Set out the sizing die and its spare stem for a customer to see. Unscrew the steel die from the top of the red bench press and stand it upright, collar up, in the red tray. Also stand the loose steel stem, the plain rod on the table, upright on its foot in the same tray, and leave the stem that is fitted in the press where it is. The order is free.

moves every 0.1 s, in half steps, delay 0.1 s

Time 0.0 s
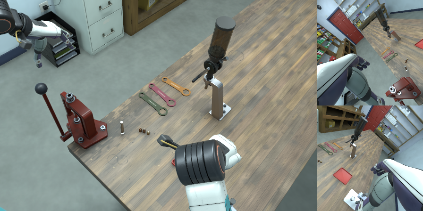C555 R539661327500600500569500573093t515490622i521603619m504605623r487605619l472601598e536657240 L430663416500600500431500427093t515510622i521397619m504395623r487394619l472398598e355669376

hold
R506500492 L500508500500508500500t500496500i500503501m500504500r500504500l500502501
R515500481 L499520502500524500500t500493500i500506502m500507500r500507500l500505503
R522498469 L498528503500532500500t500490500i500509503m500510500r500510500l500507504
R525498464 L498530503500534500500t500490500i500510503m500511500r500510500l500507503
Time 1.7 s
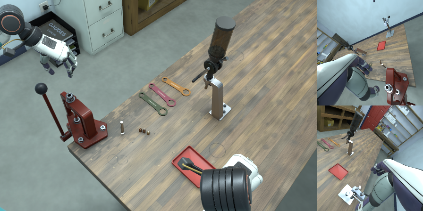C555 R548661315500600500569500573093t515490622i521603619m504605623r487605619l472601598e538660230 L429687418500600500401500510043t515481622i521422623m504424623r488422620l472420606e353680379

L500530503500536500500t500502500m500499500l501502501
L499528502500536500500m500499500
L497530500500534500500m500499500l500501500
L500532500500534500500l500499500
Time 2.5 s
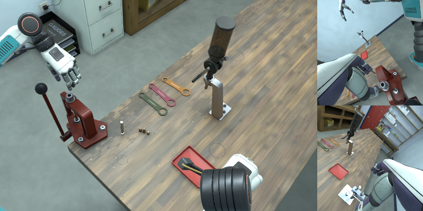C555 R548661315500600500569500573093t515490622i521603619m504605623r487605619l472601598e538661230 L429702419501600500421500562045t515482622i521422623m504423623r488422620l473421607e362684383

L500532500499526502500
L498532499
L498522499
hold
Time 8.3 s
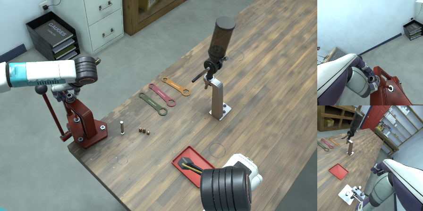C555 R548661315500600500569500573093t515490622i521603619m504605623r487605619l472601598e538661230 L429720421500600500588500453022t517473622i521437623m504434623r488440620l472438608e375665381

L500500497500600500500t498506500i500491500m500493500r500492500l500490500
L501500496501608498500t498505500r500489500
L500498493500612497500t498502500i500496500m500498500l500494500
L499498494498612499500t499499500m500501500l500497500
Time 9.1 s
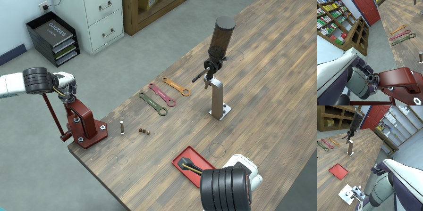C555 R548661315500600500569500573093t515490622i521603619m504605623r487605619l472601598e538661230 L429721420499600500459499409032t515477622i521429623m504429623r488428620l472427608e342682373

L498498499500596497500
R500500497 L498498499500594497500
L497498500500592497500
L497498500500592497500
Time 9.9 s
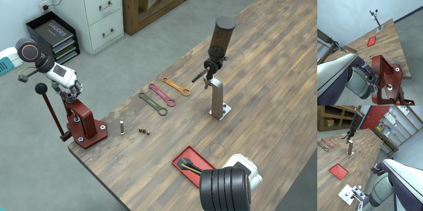C555 R548661315500600500569500573093t515490622i521603619m504605623r487605619l472601598e538661230 L429720420499600500408500539032t515476622i521429623m504429623r488428620l472427608e350683378

L500500500500580500500
L498500499500546500500
hold
hold
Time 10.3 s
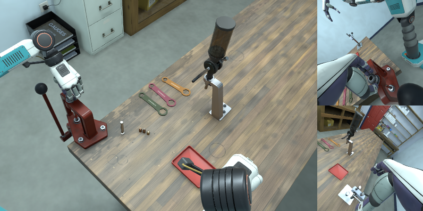C555 R548661315500600500569500573093t515490622i521603619m504605623r487605619l472601598e538661230 L429721420501600500429500571032t515476622i521429623m504429623r488428620l472427608e360682382

hold
L500498500500496500500t500498500i500503500m500502500r500503500l500502500
L500498500500488500500t500495500i500506500m500505500r500506500l500505500
L500498500500464500500i500506500m500505500r500506500
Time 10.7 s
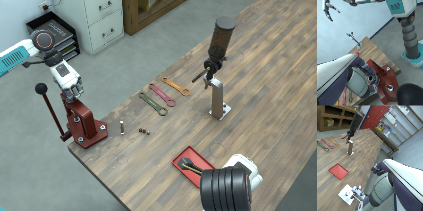C555 R548661315500600500569500573093t515490622i521603619m504605623r487605619l472601598e538661230 L429720420500600500427500569029t515475622i521431623m504430623r488430620l472428608e360682382

L500500500500436500500t500496500i500506499m500505500r500506500l500505500
L498500499500412500500t500496500i500502500m500505500l501505500e423512466
L498498499500398500500t501487496i499509498m500503499r500505500l501507500
L500498500500398500500t503474489i499517496m500508497
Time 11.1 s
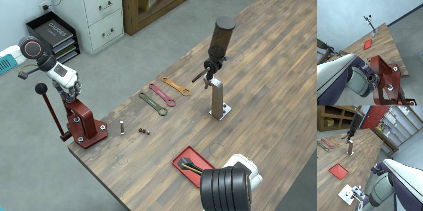C555 R548661315500600500569500573093t515490622i521603619m504605623r487605619l472601598e538661230 L429721420499600500403499523021t515471622i522434623m504434624r488437620l472435608e349684377

L500498500501402498500t504467483i498522493m501512494
L502498501501404498500t504471486
L502498501501406498500t503471486i499522493m501513495r500503500l500502500
L500498503500406500500t502473488i500521494m500512496
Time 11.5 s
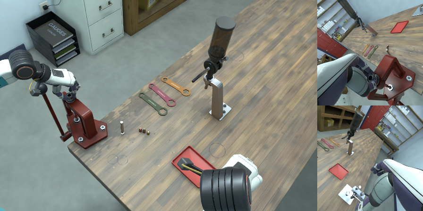C555 R548661315500600500569500573093t515490622i521603619m504605623r487605619l472601598e538661230 L429721419500600500413500451017t517468621i520436623m504435623r488440620l473439608e338688371

L500498503500404500500t501476489i499518495m500511496
L500498503500400500500t500480492i498515496m500510496e534468518
L499498504500394500500t499485495i498512497m501507498
L499498504500390500500t499489496i499510498m501506498
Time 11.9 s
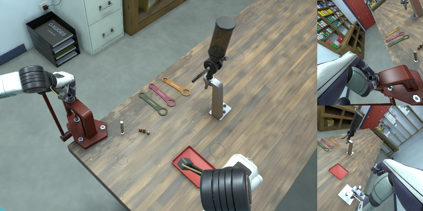C555 R548661315500600500569500573093t515490622i521603619m504605623r487605619l472601598e538660230 L430720420500600499478500402018t516469622i522436623m504435623r488443620l473441608e344683375

L498500503500390500500t498490496i499508498m501505498e586452533
L498500503502390501500t498491497i499507498m500504498
L496498502500390503500t499489497e599460526
L497498500499390502500t501482494i499509498m500506498e596458516
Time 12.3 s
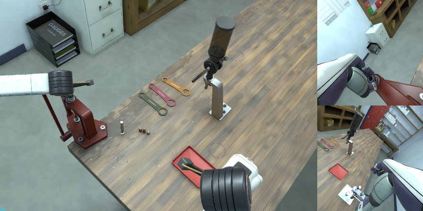C555 R548661315500600500569500573093t515490622i521603619m504605623r487605619l472601598e538661230 L430720421501600500548500413019t515471622i521438623m504436623r488443620l473441608e358676380

L496498499500394500500t502478492i499510497e587462509
L496496499502404501500i499511497m501507498e574464502
L496494499500432503500l500501500e551470496
L497490498500462500500t502476491i499513497m500509497e529478495
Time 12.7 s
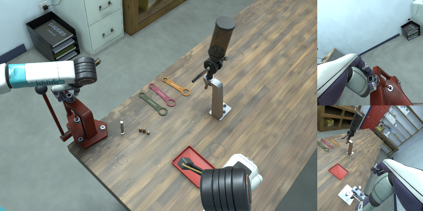C555 R548661315500600500569500573093t515490622i521603619m504605623r487605619l472601598e538660230 L429720421500600500595500469018t515470622i521438623m504436623r488443620l473441608e377667382

Le510490497
L497492498500498500500t502477491
L497494498500500500500t501482493i499509497m501506497
Lt501486495i500506498m501505498
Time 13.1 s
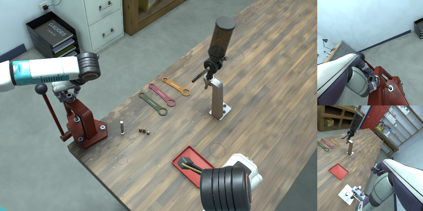C555 R548661315500600500569500573093t515490622i521603619m504605623r487605619l472601598e538661230 L429720421500600500598500480018t515471622i521439623m504437623r488443620l473442608e381665382

Lt500489497i500504499m501504499
Lt500493498i500502499m500502499
L500498497501504498500t500497500i499501500m500501500
L500500497501510498500t500499500i499500500m500499500
L500502497498520499500t500500499i500499500m500499500r500499500l500499500
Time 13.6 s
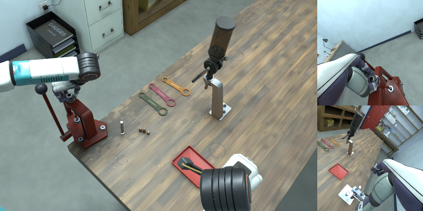C555 R548661315500600500569500573093t515490622i521603619m504605623r487605619l472601598e538661230 L429720421500600500598500479020t515472623i521438623m504436623r488443620l473442608e381665382

L501502498498534499500m500499500r500498500l500498500
L501502498500560500500t499500499i500499500m500498500r500498500l500498500e458496493
L500500497501584498500t499503500i500497500m500496500r500496500l500495500
L500500497500600500500t499505500i500492500m500493500r500492500l500492500
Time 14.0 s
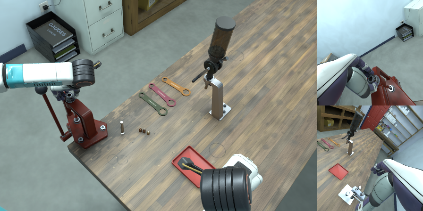C555 R548661315500600500569500573093t515490622i521603619m504605623r487605619l472601598e538661230 L429720421500600500585500447024t515474622i521435623m504434623r488441620l473440608e376665381

L500500497500608500500i500492500m500495500r500489500l500492500e407526484
L502500497498610499500t500501500i500495500m500498500l501494500
L501498496498610499500t500499500i500499500l500494500e400566479
L500498497501610498500i500501500
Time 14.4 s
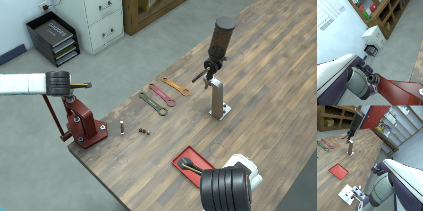C555 R548661315500600500569500573093t515490622i521603619m504605623r487605619l472601598e538660230 L430720420499600499520499402034t515477622i521428623m504429623r488430620l473430608e356670378

L497500500501608498500t500499500
L498498499500602497500i500501500
L498498499498598499500
L498500499498594499500
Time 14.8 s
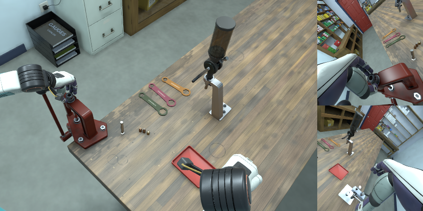C555 R548661315500600500569500573093t515490622i521603619m504605623r487605619l472601598e538660230 L429720420499600500437499423032t515476622i521429623m504429623r488429620l473427608e338686371

L497500500498592499500
L497498500498592499500
L497498500498592499500
L497498500498592499500
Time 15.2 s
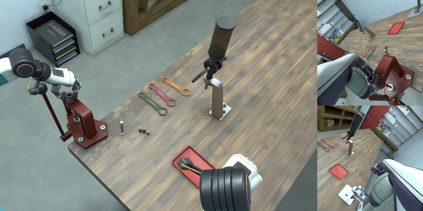C555 R548661315500600500569500573093t515490622i521603619m504605623r487605619l472601598e538660230 L429720420499600500404499473032t515476622i521429623m504429623r488429620l473427608e338687371

L500498500500600497500
L500500500501606498500
L500500500500598500500
L500500500500582500500
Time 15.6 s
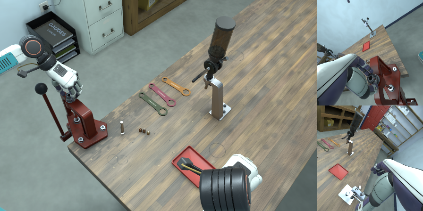C555 R548661315500600500569500573093t515490622i521603619m504605623r487605619l472601598e538660230 L429720420500600500411500546032t515476622i521429623m504429623r488429620l473427608e350683378

L498500499500550500500
hold
hold
hold
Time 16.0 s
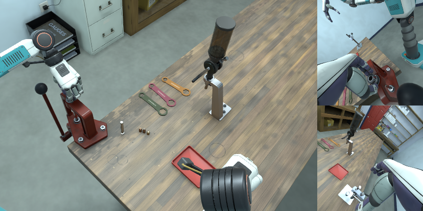C555 R548661315500600500569500573093t515490622i521603619m504605623r487605619l472601598e538660230 L429720420501600500429501570032t515476622i521429623m504429623r488429620l473427608e360682382

L500498500502496501500t500498500i500502500m500502500r500503500l500499500
L500498500502488501500t500495500i500506500m500506500r500506500l500503500
L500498500500464500500t500495500r500506500l500506500
L500498500500436500500t500495500i500506500m500506500r500505500
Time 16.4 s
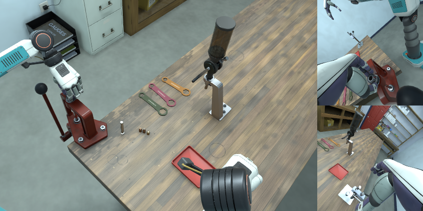C555 R548661315500600500569500573093t515490622i521603619m504605623r487605619l472601598e538660230 L429720420500600500424500565025t515473622i521433623m504433623r488433620l473429608e359682382

L498500499500412500500t500495500i500502500e424512467
L500500497500398500500t501493498i500506499m500502499r500504500l500504500
L500500497501398498500t503479492i499514497m500506497r500504500l500506500
L500500500501402498500t505469485i499520494m501510495
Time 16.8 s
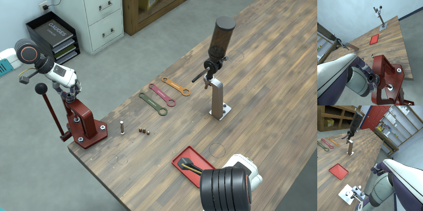C555 R548661315500600500569500573093t515490622i521603619m504605623r487605619l472601598e538660230 L429720420499600500400499494020t514470622i521435623m504435623r488439620l472436608e341686373

L501500498501404498500t505472487i499518495m501510496
L501498498500406500500i499520495m501510497r500502500l500503500
L503498500500408500500t505473488
L503500500500404500500t504476490i498518495
